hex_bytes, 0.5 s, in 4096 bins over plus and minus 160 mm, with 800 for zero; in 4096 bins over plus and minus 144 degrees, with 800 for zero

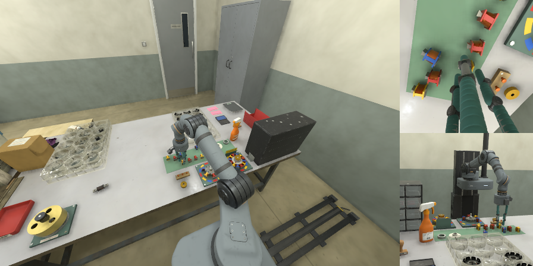R -125 781 624, 0 100 0, 100 0 -7, 36. Base. Camera 820, 0 64 77, 100 0 0

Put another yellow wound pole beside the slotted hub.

8047F980D8008047FCFFF800800800
